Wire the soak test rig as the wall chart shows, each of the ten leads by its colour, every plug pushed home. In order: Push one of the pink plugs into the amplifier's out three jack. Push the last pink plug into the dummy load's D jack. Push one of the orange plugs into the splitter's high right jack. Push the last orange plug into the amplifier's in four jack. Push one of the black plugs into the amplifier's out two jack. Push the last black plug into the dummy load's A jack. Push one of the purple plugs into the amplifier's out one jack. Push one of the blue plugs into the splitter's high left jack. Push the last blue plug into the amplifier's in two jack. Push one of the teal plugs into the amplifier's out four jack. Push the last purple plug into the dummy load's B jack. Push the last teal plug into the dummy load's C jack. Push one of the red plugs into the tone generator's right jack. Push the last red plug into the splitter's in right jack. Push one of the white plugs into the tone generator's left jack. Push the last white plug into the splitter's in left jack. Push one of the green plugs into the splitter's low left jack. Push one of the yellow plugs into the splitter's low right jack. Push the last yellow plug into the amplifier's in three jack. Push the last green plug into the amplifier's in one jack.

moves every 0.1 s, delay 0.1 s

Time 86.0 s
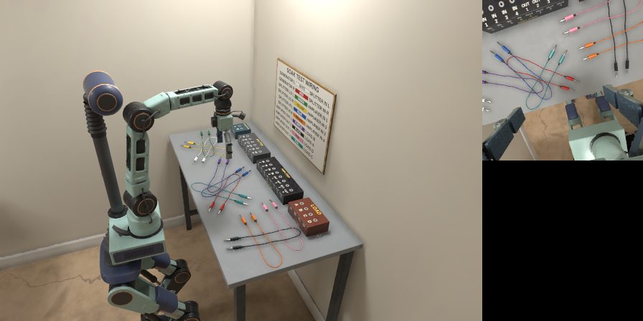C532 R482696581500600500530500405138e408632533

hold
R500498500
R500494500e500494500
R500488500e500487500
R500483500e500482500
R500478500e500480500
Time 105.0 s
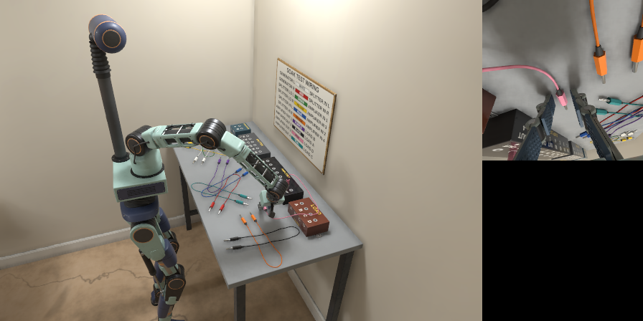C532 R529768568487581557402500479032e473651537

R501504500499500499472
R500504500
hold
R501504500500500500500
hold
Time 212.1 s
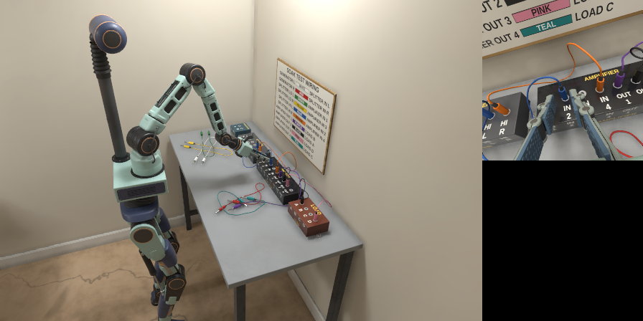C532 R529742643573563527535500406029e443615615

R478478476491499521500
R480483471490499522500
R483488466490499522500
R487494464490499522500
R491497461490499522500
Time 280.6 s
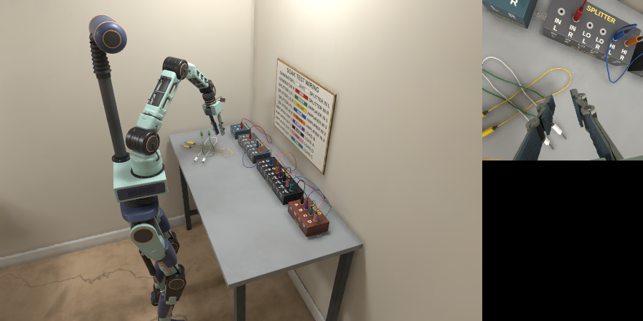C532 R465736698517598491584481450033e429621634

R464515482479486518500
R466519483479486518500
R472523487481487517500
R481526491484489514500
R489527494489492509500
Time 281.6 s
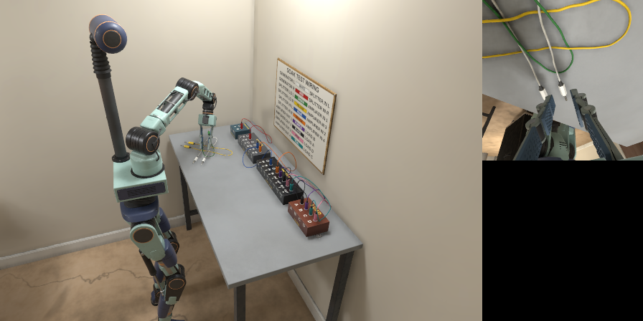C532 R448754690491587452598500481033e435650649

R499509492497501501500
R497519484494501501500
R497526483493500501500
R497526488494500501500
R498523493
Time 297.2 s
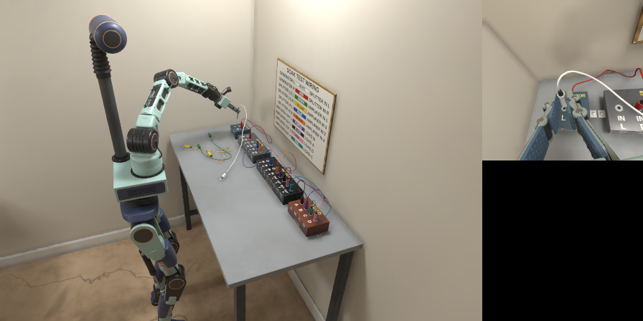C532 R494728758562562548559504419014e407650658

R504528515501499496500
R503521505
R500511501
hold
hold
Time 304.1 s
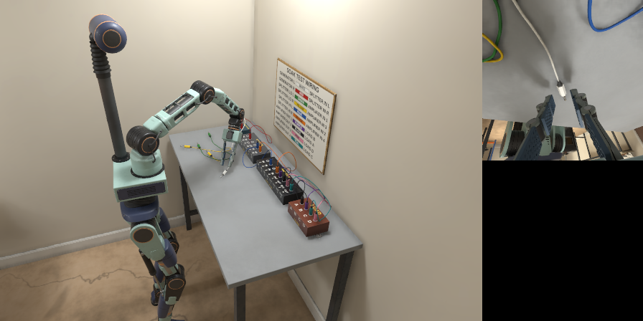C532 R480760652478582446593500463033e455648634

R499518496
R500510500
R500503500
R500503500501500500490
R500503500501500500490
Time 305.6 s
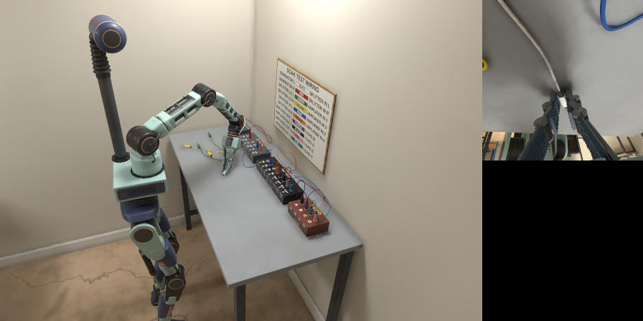C532 R479767650478582447592500461014e456650634

R504455510508500497500
R504446512513500495500
R506442515517500494500
R508439520519500493500
R510440524519501493500
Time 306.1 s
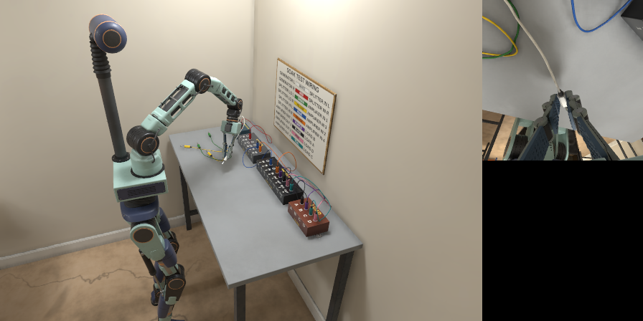C532 R482741657486593466592500462014e448622620

R510443528519503493500
R512446532519506492500
R513445534519508491500
R513445535519509490500
R512446535520509490500
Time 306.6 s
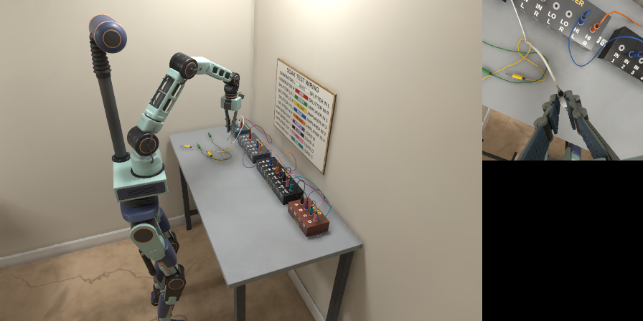C532 R488709674501600502588500453014e437605606

R512446536520508489500
R512447536519508488500
R512448537518509487500
R514448538518509487500
R518452540518509486500
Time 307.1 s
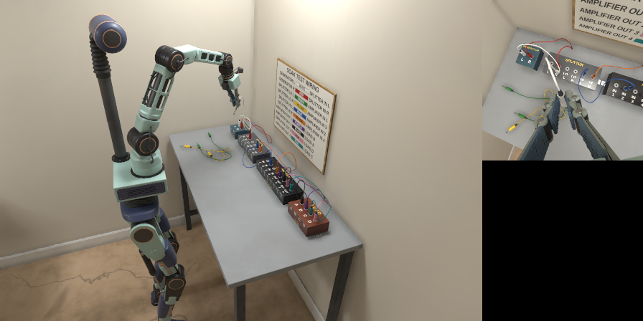C532 R495680694526590534579500439014e425598600

R523459542517509486500
R530470547517509485500
R537483549516509485500
R541498549513508486500
R542511546510508488500
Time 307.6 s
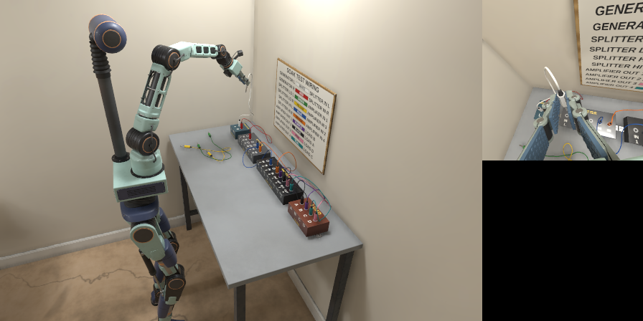C532 R511663718554567551568501426014e425603613

R539528541506509492500
R531542533503508496500
R520555522501508498500
R508562511500508499500
R498565503500509499500
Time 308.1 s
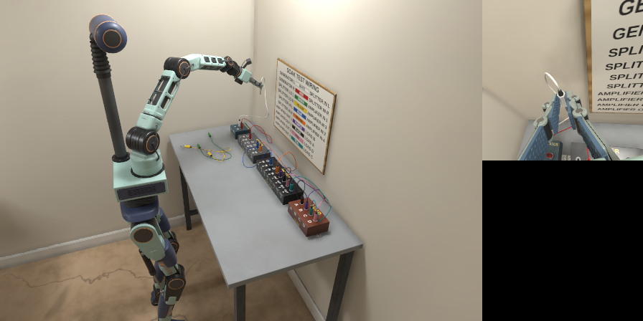C532 R528683736567558546556501417014e428623637

R492567499500509500500
R484565495499509500500
R475560491499509500500
R464550487499508499500
R459544485499508500500
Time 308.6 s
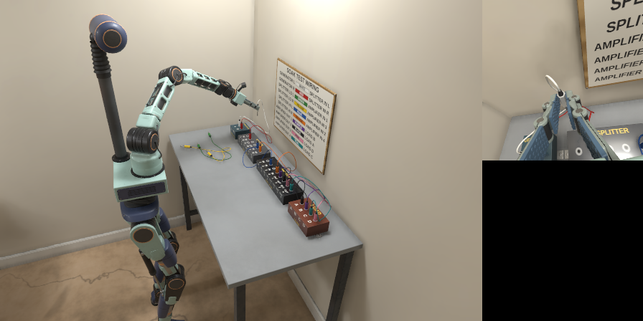C532 R519717734574558535542501409014e409639654

R470541489500507500500
R484543493500505500500
R495536497
R498526498
R499514499
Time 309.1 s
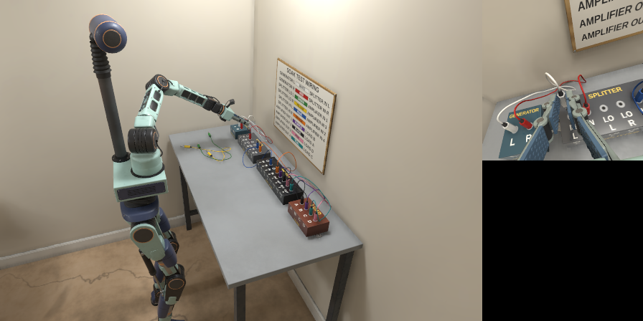C532 R508738729577557528534500406014e396653660

hold
hold
hold
R500503500
R500506500
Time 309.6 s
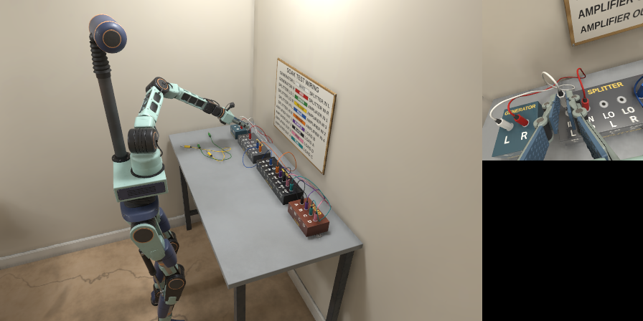C532 R508740729577558529534501406014e396654661

R500509501
R499510501
R499513500
R499514500
R499516500
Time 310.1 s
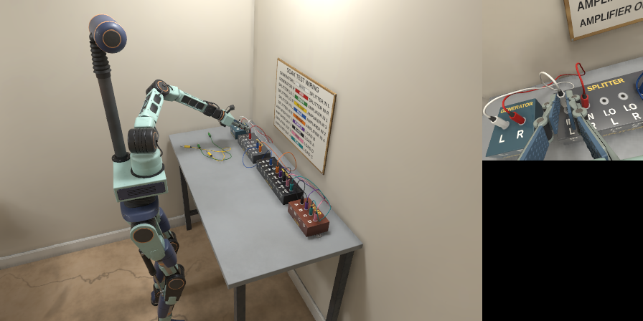C532 R507744729577558528534501406014e396658661

R499518500
R499518500
R499520500
R500520501
R500515501
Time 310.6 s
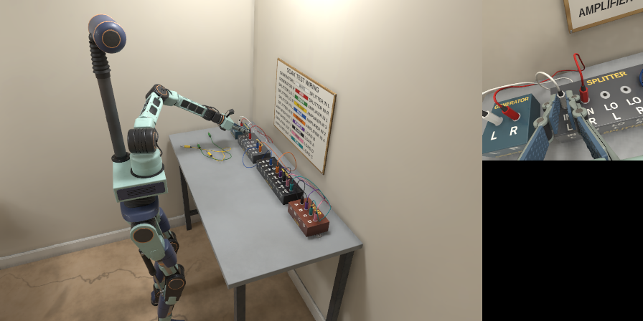C532 R507750729578556529534501406014e394665663

hold
hold
R500508501e511492499
R500502501499500503516e511487498
R500501501
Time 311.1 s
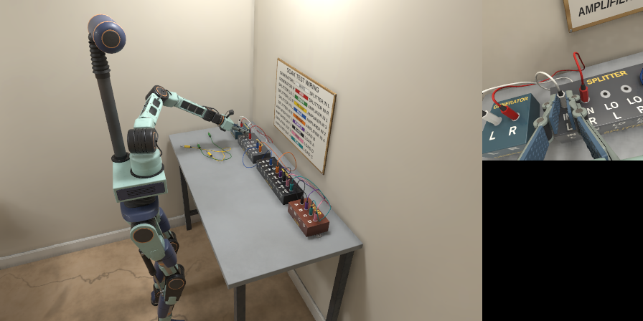C532 R507750729578556529534501406014e395663663

hold
hold
R499497499
R490489496
R480481493500500501500
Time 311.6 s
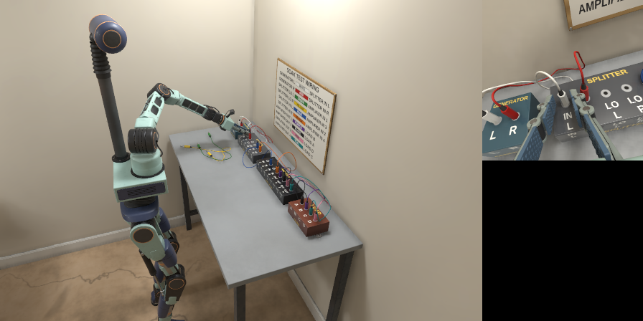C532 R507750729577558528534501406030e395660662

R477478492502503505500
R478479492504508510503
R477481491506513515500
R472482491508516519500
R467483490510518523500
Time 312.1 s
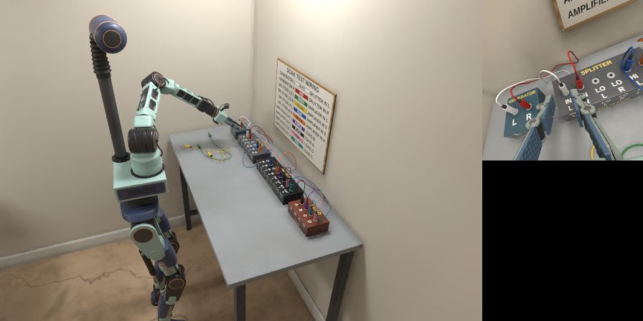C532 R494738725570568524520513403033e396638654

R463486488512520526500
R460491488512520527500
R459497489511520527500
R460502489511521527500
R461506488512521527500
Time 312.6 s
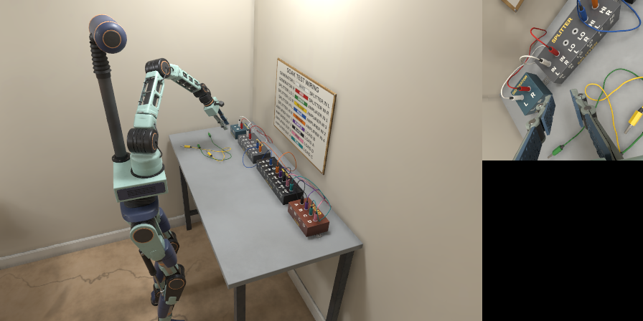C532 R475733720544587521479533408033e405623644

R462508487512521527500
R462509487512520527500
R462511488512520527500
R464513488512520527500
R466517488512520527500
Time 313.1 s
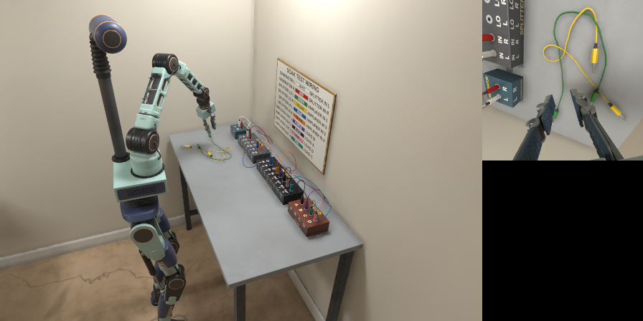C532 R452739713506594534427528437033e422613629

R470519488511519525500
R478521491509516522500
R486522494508513518500
R493523497506509513500
R498521499504505508500
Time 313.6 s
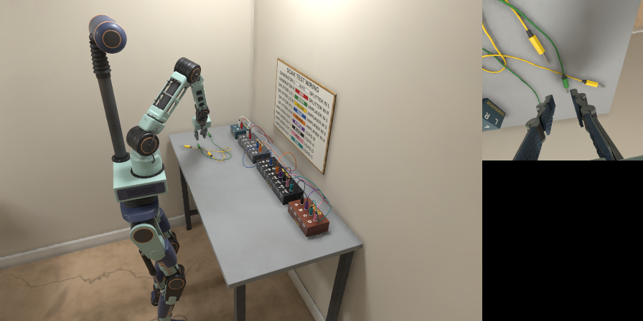C532 R439750708485584552406504466033e451623617

R499514500502503504500
hold
hold
hold
R495506515500499500486
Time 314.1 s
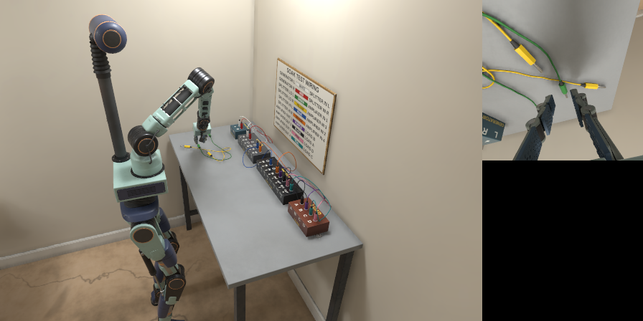C532 R439754708483582555405500470033e457628616

R489513529
R487522532500499500500
R491526525500499500500
R495524515
R498519506
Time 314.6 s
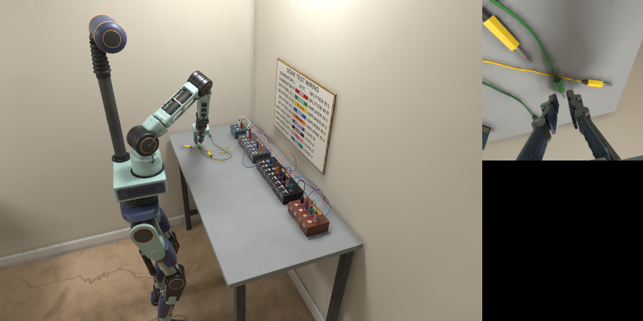C532 R434764721481582554405500467019e453639630

R501510497
R504503491
R505502488
R504502489
R503502492
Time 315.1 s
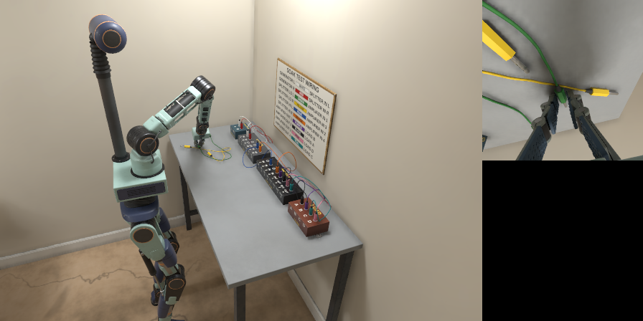C532 R435768719481582555405500468019e458641626

hold
hold
R500502499499500499481
hold
hold
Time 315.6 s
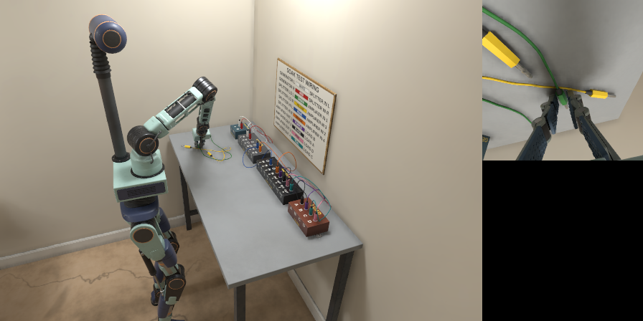C532 R435768717482582555405500468017e458641626

R502502499500500500500
hold
hold
hold
hold
R502486499
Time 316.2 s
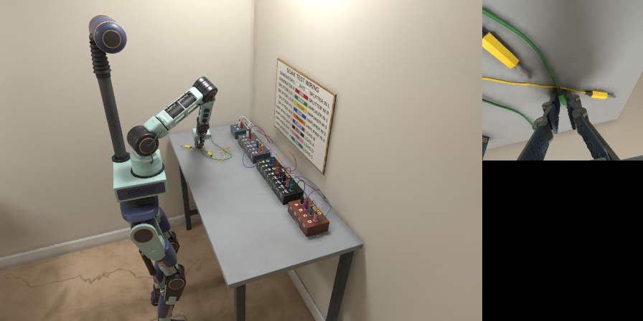C532 R435768717481582555405500468014e459642626

R502468499500500500500
R502451497503499501500
R506443495506498503500
R512438491509498505500
R514438489511498505500e516481445
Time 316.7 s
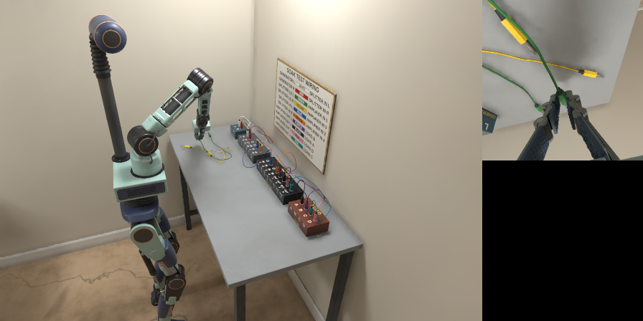C532 R437746715479578559406500467014e456625612

R517438487511498505500e516486443
R519439486511498505500e512488445
R521440485512497506500e508491448
R522440484512497506500e504493450
R523440485512498505500
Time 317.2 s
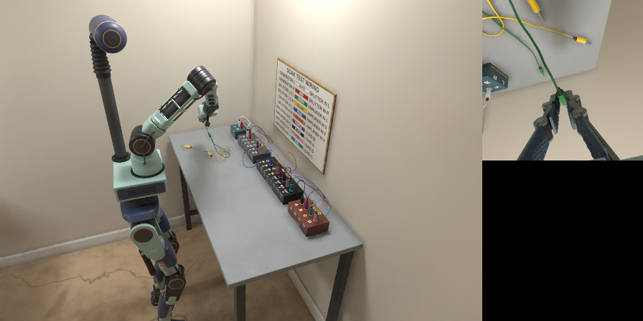C532 R447712708471562573407499464014e460617583

R522440485512498505500
R520439486512497506500
R519439487512497506500
R517437489512498505500e497499471
R514435490512498505500
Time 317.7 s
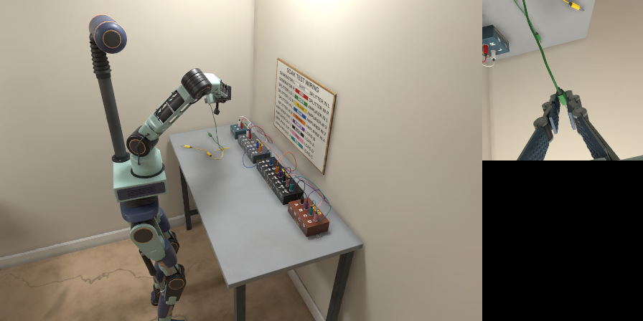C532 R458679700464543583408499460014e457613565

R511435492512498505500
R509433494513497506500
R506434496512498505500
R504433498510498505500e495498492
R501433499506499503500e489492499
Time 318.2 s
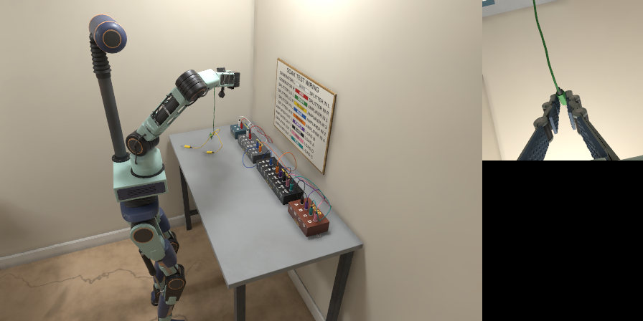C532 R463644696458522588410500457014e453611558

R501434500
R499434500
R499435501
R500435501
R500436500
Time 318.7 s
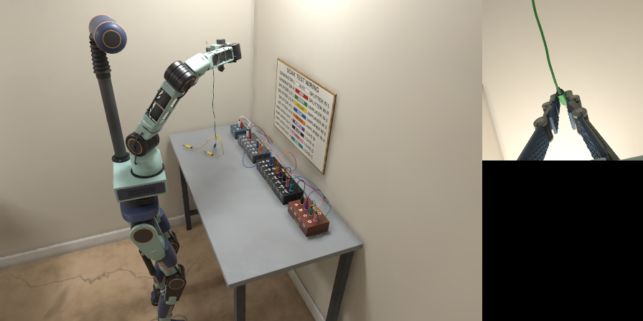C532 R463608696457519589410500457014e442602564

R500436498
R501437496
R502447489
R503458481
R504473476
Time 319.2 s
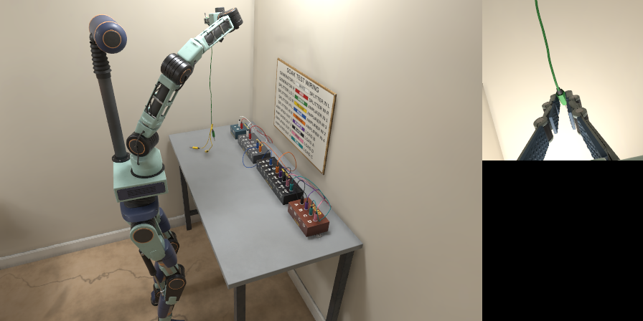C532 R463576692457519589410500457014e439600572

R504487478
R502496487e502501491
R501500496e504502496
hold
hold
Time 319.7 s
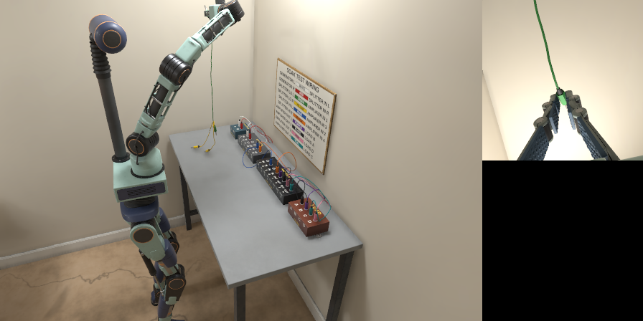C532 R465570685457518589410500457014e439600569

hold
R496533512
R492565523
R499531502
R513465466
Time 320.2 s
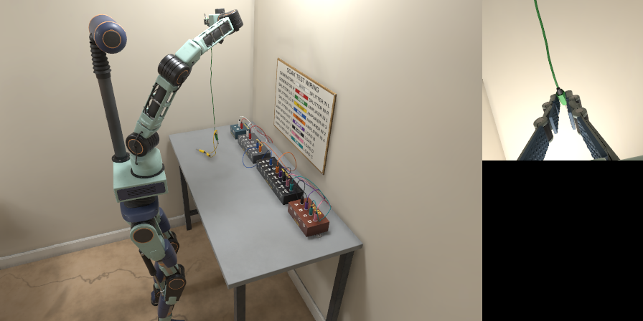C532 R462587691457517589410500456014e437600564

R510462468
R493522514
R488544535
R502493498e504502498
R514445461
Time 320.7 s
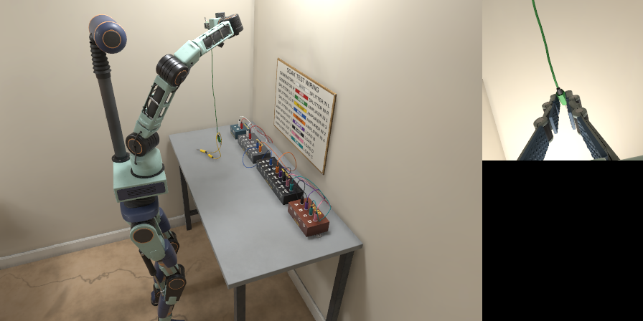C532 R463585689456517588410499456014e438600564

R506456478500500499500
R494486516
R493500523
R498500507
hold
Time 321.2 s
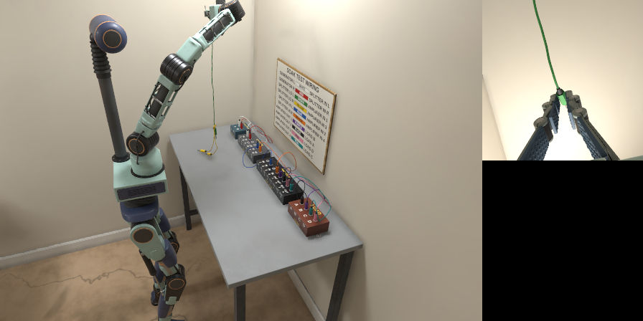C532 R464571686457518588410500456014e439600569

hold
hold
hold
hold
R500500500
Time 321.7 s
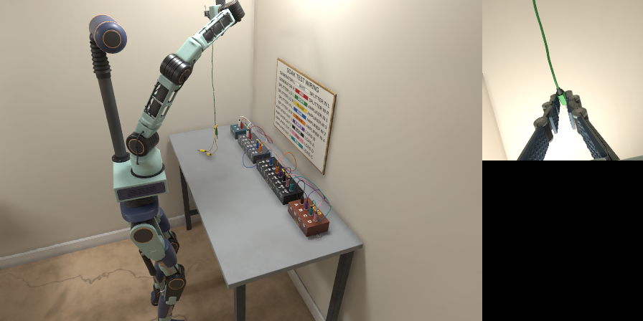C532 R464570685457517589410500456014e439600569

hold
hold
hold
hold
hold
